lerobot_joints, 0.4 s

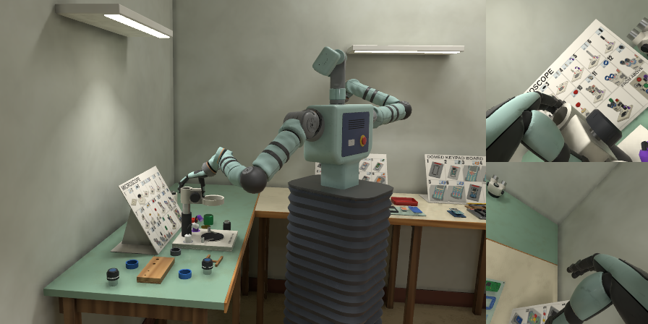R joints -52 85 78 117 126 -89 36, 303 -476 482, 0 0 -100, 100 7 0, 81, tips 13 -10 103, 18 89 104, 3 90 105. L joints -4 56 -5 123 39 -90 95, 409 435 209, 20 8 -98, -79 -58 -21, 81, tips 13 10 103, 19 -90 103, 3 -86 107. Torso joints 336. Base. Camera -843 1513 631, 66 -73 -17, -74 -67 2
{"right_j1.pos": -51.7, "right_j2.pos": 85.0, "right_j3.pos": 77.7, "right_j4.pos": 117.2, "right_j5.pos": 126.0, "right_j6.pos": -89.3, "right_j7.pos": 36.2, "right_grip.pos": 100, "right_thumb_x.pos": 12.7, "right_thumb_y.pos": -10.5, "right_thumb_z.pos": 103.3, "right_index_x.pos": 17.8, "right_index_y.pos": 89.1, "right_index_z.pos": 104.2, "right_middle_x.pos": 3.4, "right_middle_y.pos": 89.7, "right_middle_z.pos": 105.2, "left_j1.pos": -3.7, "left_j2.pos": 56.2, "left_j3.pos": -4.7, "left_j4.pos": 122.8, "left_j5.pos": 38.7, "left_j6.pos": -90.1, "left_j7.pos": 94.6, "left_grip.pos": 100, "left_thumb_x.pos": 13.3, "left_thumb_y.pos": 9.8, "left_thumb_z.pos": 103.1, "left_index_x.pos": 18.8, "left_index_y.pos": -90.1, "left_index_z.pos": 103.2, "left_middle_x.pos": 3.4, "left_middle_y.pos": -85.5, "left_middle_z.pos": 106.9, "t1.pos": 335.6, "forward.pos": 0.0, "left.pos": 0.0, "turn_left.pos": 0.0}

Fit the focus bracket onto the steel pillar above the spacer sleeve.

{"right_j1.pos": -51.7, "right_j2.pos": 85.0, "right_j3.pos": 77.8, "right_j4.pos": 117.2, "right_j5.pos": 126.1, "right_j6.pos": -89.3, "right_j7.pos": 36.1, "right_grip.pos": 100, "right_thumb_x.pos": 12.6, "right_thumb_y.pos": -10.3, "right_thumb_z.pos": 103.3, "right_index_x.pos": 17.8, "right_index_y.pos": 89.0, "right_index_z.pos": 104.3, "right_middle_x.pos": 3.4, "right_middle_y.pos": 89.6, "right_middle_z.pos": 105.3, "left_j1.pos": -4.4, "left_j2.pos": 54.8, "left_j3.pos": -7.3, "left_j4.pos": 120.4, "left_j5.pos": 34.0, "left_j6.pos": -86.1, "left_j7.pos": 94.3, "left_grip.pos": 87, "left_thumb_x.pos": 11.7, "left_thumb_y.pos": -17.5, "left_thumb_z.pos": 105.1, "left_index_x.pos": 16.1, "left_index_y.pos": -54.3, "left_index_z.pos": 106.3, "left_middle_x.pos": 5.9, "left_middle_y.pos": -61.1, "left_middle_z.pos": 104.9, "t1.pos": 335.3, "forward.pos": 0.0, "left.pos": -0.2, "turn_left.pos": 0.0}
